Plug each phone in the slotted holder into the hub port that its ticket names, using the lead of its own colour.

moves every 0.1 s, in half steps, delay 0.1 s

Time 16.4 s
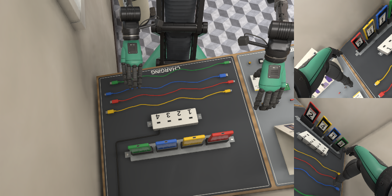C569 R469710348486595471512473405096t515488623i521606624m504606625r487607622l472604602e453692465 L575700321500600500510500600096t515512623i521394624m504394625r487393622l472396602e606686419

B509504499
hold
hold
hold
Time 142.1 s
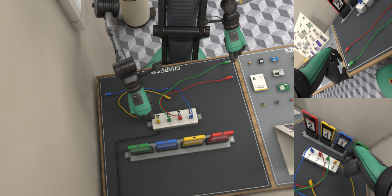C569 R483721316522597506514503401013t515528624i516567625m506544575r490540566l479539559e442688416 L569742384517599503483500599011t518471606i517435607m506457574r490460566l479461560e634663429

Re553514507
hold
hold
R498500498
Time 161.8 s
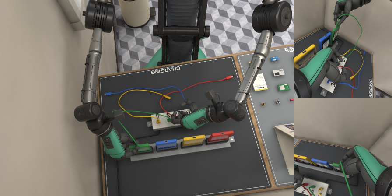C569 R470709280553583516503517402000t515537624i517553624m506545562r490543556l478542551e445661381 L508720317451560563569482570012t517472606i517434608m506457574r490460566l478461560e586672375

R497528506502508502500
R497530506502508502500
R496530504
R498528502502494502500
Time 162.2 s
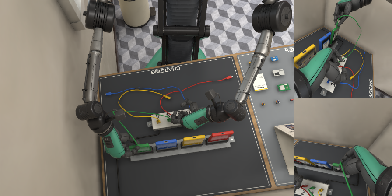C569 R470710281554583513499517401000t516537624i517552624m506545562r490543556l478542551e445663382 L508720317451560563569482570012t517472606i517434608m506457574r490460566l478461560e586672375

R500528500502486502500
R500526502504488502500
hold
R499526506504502502500
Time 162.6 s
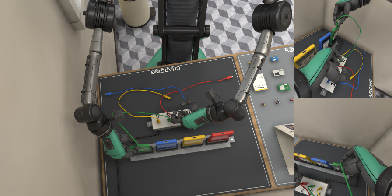C569 R470710280553583517505517402000t516536624i518552624m506545562r490543556l478542551e446660379 L508720317451560563569482570012t517472606i517434608m506457574r490460566l478461560e586672375

R499526506502506502500
hold
hold
hold
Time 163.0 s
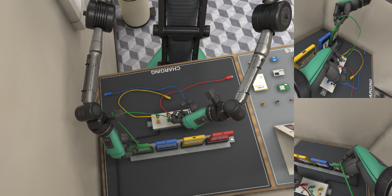C569 R470710281553583515503516401000t516536624i518552624m506545562r490543556l478542551e445662381 L508720317451560563569482570012t517472606i517434608m506457574r490460566l478461560e586672375

hold
hold
hold
hold
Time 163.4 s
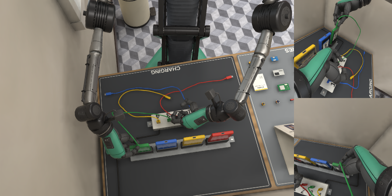C569 R470710281553583515503516401000t516536624i518552624m506545562r490543556l478542551e445662381 L508720317451560563569482570012t517472606i517434608m506457574r490460566l478461560e586672375

hold
R498522504
R498518502
R500512502
R500506500
R500502500
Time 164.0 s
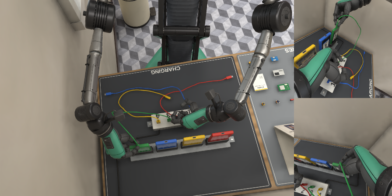C569 R470710280553583516503517401000t516536624i517552624m506545562r490543556l478542551e445661381 L508720317451560563569482570012t517472606i517434608m506457574r490460566l478461560e586672375

R500498500
hold
hold
Ri503479490 Li500501499
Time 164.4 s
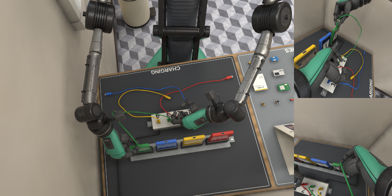C569 R470710280553583516503518402000t515536624i517552624m506545562r490543556l478542551e445662381 L508720316451560564569481570012t517472606i517434608m506457574r490460566l478461560e586672375

Rt503522491i503483492m500499501r500499501l501500501 L501500506498500498500t500499500i500502499
Rt501509497i500496498m500499505r500500503l501498503 L503502512493498495500t501497499i501504498m500500498r500500499l501500499
Rt500496500i498510501m500500506r500498505l501497505 L504504524489496491500t500499500i500501500m500499500r499500500l501500500e544508520
R500500500t501491500i499514501m500499506r500498508l501498507 L507506535485494487500t500498500i500502500m500500499r500500499l501500499
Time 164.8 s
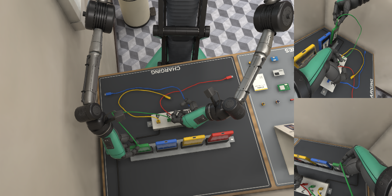C569 R470709280553583516503518402000t514536624i517553624m507544565r490543558l478540553e445661381 L508721318452563561568482571009t517471606i518436607m506457573r490460566l479461559e587672377

R496496498500502502500t501490500i499514501 L511508549480492482500i500500501m500500501r500500501l500500501
R494486497502502504500t500493501i499508501m500500503r500499505 L509510557474492478500i500501500r501500500l500500501
R488476497505502508500t500498500i499502500m500500502r500500502l500500502 L506514562472492476500t501497499i501504499m500500499r500500498l500500499
R484466497505502510500m500500502 L500518560472490474500t500500501i500500501m500500501r499500500l501500500
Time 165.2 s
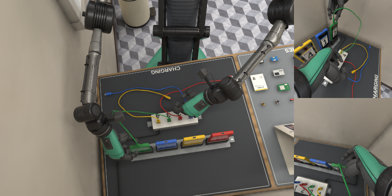C569 R469708280552584517501519402015t515526624i515568626m507544570r490540565l479539559e445661380 L510723327459578548561485577008t517469606i518437607m506457574r490460566l479461560e601674383

R478454500505502514500t500501500m500500502 L491528555472490474500t500501501i500499501r500500501l501500500
R474446504507502515500i500499500m500500502 L480538548472490476500l500500501
R475444510509502515500m500500502 L470550541472490476500t500501500
R477450516509502513500 L463554534472490476500
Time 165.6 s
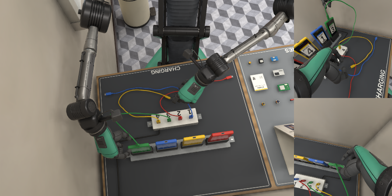C569 R464699280544588520498523403013t515527624i515567625m507544573r490541566l478539560e443658379 L509730337471591528554492584008t518470607i518436608m506457574r490460566l479461560e607675390

R485464515505502510500 L464550525476492478500
R491476513503500508500 L470542519480494482500
R497488508502500504500 L479530512485496487500
L487518507489496493500
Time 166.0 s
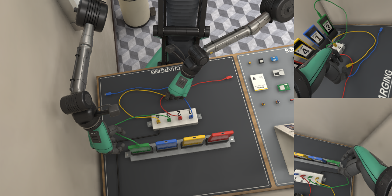C569 R461692283538590523495526404013t515527624i515567625m507544574r490541566l478539560e440656379 L502740342483598512548498587008t518470606i518436608m506457574r491460566l479461560e599682395

L494510503
hold
hold
hold
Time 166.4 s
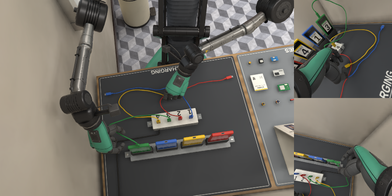C569 R461692283538590523495527404013t515527624i515567625m507544574r490541566l478539560e439656379 L501742342484598508547500588008t518470606i518436608m506457574r491460566l479461560e597684397

hold
L500506500497500494500t500502500i500498500
L500514498493500487500
L497524494488500479500
L497530492485500473500
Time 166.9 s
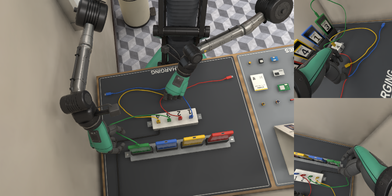C569 R461692283538590523495527404013t515527624i515567625m507544574r490541566l478539560e439656379 L501744342489599506547500588010t518471606i518435608m506457574r491460566l479461560e595685397

L497534492483498469500
L497534492483498469500
L497532494486500475500
L500526496491500485500
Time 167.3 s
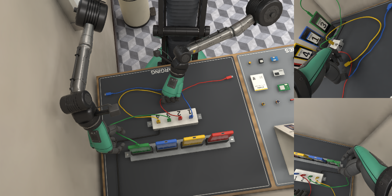C569 R461692283538590523495527404013t515527624i515567625m507544574r490541566l478539560e439656379 L501750340508600495547500588011t518472606i518434608m506457574r491460566l479461560e587687396

L500524498
L500520500500500498500
L502516500
L500510500
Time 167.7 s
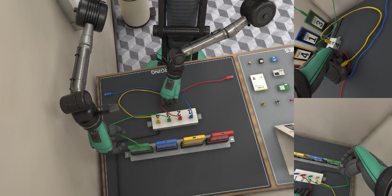C569 R461692283538590523495527404013t515527624i515567625m507544574r490541566l478539560e439656379 L501755339515598491547501588011t518472606i518434608m506457574r491460566l479461560e583688396

L500508502i499500500
Li499499501
hold
hold
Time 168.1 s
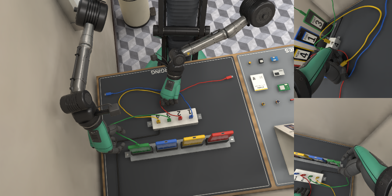C569 R461692284538590523495527404013t515527624i515567625m507544574r490541566l478539560e439656379 L501756339515598491547501588011t517472606i518435607m506457574r491460566l479461560e582688397

Lt500498500i500501501
Lt500495500i500504501
hold
Li500504501
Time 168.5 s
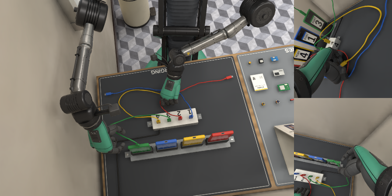C569 R461692283538590523495527404013t515527624i515567625m507544574r490541566l478539560e439656379 L501756339515598491547501588009t517471606i518436607m506457574r491460566l479461560e582688397

Li500504501
Lt500498500i500504501
Li500504501
Lt500497500i500504501
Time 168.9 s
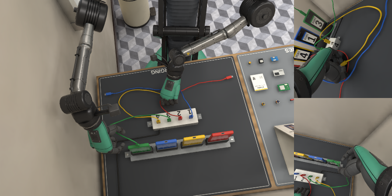C569 R461692283538590523495527404013t515527624i515567625m507544574r490541566l478539560e439656379 L501756338515598491547501588003t517467606i518440607m506457574r491460566l479461560e582688397

Li500504501
Lt500497500i500504501
Lt500502500i500502501
Lt501499498i501502499m500500499r499500499l500500499
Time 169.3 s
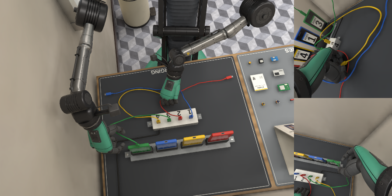C569 R461692283538590523495527404013t515527624i515567625m507544574r490541566l478539560e439656379 L501756338515598491547501588000t517464607i518443608m506457574r491460566l479461560e582688397

Lt501495496i501505497m500500497r500500497l500500497
Lt501491495i501508495l501500497
Lt501493497i501507497m500500497r500500497
L502502502t501493498m500500497r500500497l501499497
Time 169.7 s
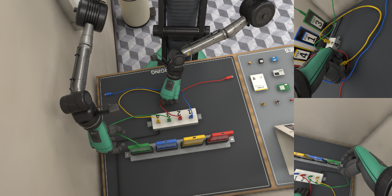C569 R461692283538590523495527404013t515527624i515567625m507544574r490541566l478539560e439656379 L501756339515598491547501588000t518464605i519444606m506457573r490460564l479461558e582688397

L502498502m500500497
L502490502i501507497m500500497r500500497
L502478502t500494497i501507497m500500497r500500497l500500498
L500464500t500497499i501504499m500500497l500500498e511492491
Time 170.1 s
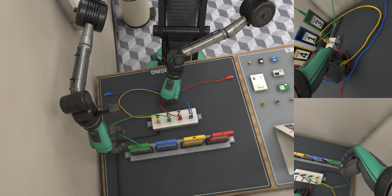C569 R461692283538590523495527404013t515527624i515567625m507544574r490541566l478539560e439656379 L502756339516598491547500588000t518463605i519445607m507457569r490460561l479460555e583688397

L500454500t500498499i501503499m500500497r500499497l500500498e513492489
L500458500l500499498e509494491
L500470500m500499498e506496495
L502482500t500496498r499498499
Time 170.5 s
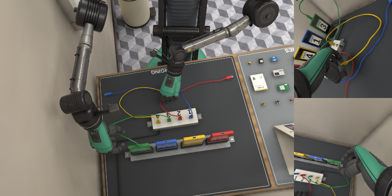C569 R461692283538590523495527404013t515527624i515567625m507544574r490541566l478539560e439656379 L501748339515598491547501588000t518464606i519445607m507457565r491459557l479460552e585687395

hold
hold
hold
R504500502 L500496498500498504500
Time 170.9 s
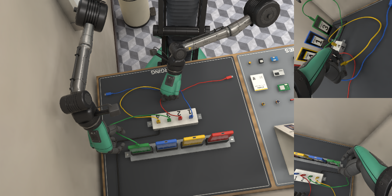C569 R461692283538590523495527404013t515527624i515567625m507544574r490541566l478539560e440656379 L502745339515598491547501588000t517463606i519445607m507456564r490458557l479459552e586686395

R508500503500500498500 L503492494501494508500
R517502508499498494500 L507484487503488516500
R525504514499498492500 L510478483506486524500
R534506519499498490500 L514474479507482530500
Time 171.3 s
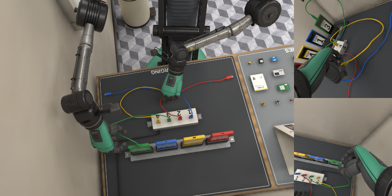C569 R463692284540589523496527404013t515527624i515567625m507544574r490541566l478539560e440657380 L502744338510599493543502590000t517463606i519445607m507456564r490458557l479459552e587686395

R540506520499500488500 L516472478507480532500
R542508522499498486500 L516470478507478533500
R544510524499498486500 L516470476509478533500
R544510524499498486500e500526520 L516470476509478533500
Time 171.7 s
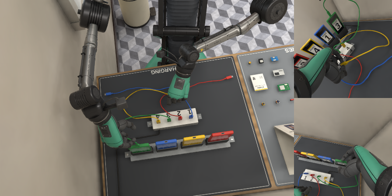C569 R471693288546586522499526403013t515527624i515567625m507544574r490541566l478539560e440663383 L504738334489599498530505595000t517463606i519445607m507456564r490458557l479459552e593686398

R544508524499498486500 L516470476507478533500
R542508522499498486500 L516470478507478533500
R544508524501498486500 L516472478507478533500e521498514
R544508524499498486500 L516472476507478533500
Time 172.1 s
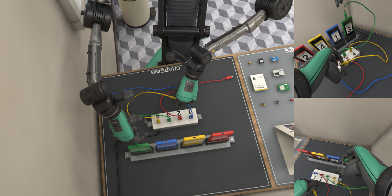C569 R480695292554581522502525403013t515527624i515567625m507544574r490541566l478539560e441668387 L506732329466594500513504599000t517463606i519445607m507456564r490458557l479459552e597686401

R544508522499498486500 L516472476509478533500
R544508522499498486500 L516472476509478533500
R544508522499498486500 L516472474507478533500
R544510524499498486500 L518474472507478533500
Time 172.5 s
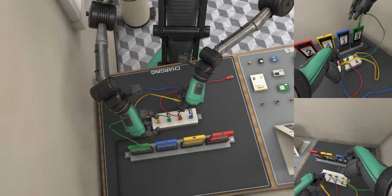C569 R489696297561576522506523403013t515527624i515567625m507544574r490541566l478539560e443673391 L509726324445583499497499600000t517463606i519445607m507456564r490458557l479459552e600686404

R544508524499498488500 L517472470507478533500
R544508522499498488500 L519474470507478533500
R542508522499498486500e504516518 L519474470507478533500
R536508519499498488500e491510515 L519474468509478533500t502496499i500504499l500499500
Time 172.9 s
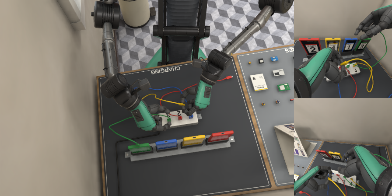C569 R499698301567570522509522403013t515527624i515567625m507544574r490541566l478539560e446678396 L512720318427568493483492598000t517463606i519445607m507456564r490458557l479459552e601687408

R528506516499500492500e493508511 L517474468509478533500
R521504510499500494500e501506508 L516478472507480532500
R515504509 L514480477505482528500
R506500503500500498500 L510484483504486520500
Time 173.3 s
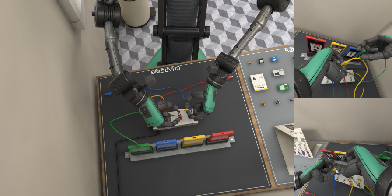C569 R505699304572566522511520403013t515527624i515567625m507544574r490541566l478539560e446680398 L515714311415550485471480594000t518464607i519445608m507456564r490458557l478458551e600688410

R502500502 L505490489503490512500
L501496494
hold
L500498500500500500500
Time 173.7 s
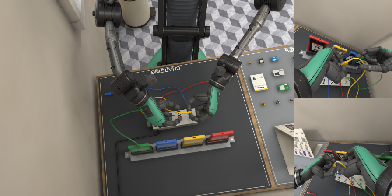C569 R506699305572565522511520403013t515527624i515567625m507544574r490541566l478539560e446680399 L516712308411542479467475591000t518464607i519445608m507456564r490458557l478458551e598689412

hold
hold
R504502502502498498500
R512508501504496498500 L500500500
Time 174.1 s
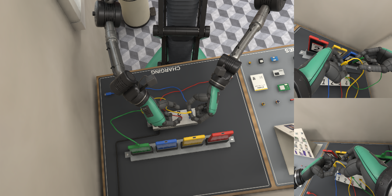C569 R506699305572565522511520403013t515527624i515567625m507544574r490541566l478539560e446680399 L516711308411542479467475591000t518464607i519445608m507456564r490458557l478458551e598689412

R522516502508496497500e503492488
R528522503510496497500e499488484
R529524505510496497500e501490486
R527522508508496499500e503492490
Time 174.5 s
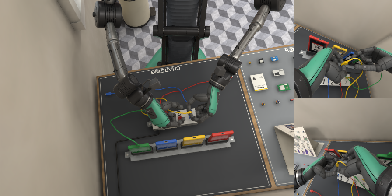C569 R510702306573563527514524404013t515527624i515567625m507544574r490541566l478539560e446679397 L516711308411542479467475591000t518464607i519445608m507456564r490458557l478458551e598689412

R523516506504498500500e499496494
R517514507e496498496
R511510505
R506504503
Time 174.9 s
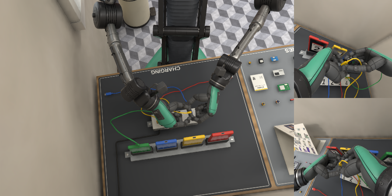C569 R515706307573561530516528405013t515527624i515567625m507544574r490541566l478539560e446678395 L516712308411542479467475591000t518464607i519445608m507456564r490458557l478458551e598689412

R504504504 Lt501495497i501504497
Lt501494497i501505497m500499499
Rt500503500i500497500 Lt502493496i501506496r500499499
Rt500505500i500495500 Lt502493496i501507496
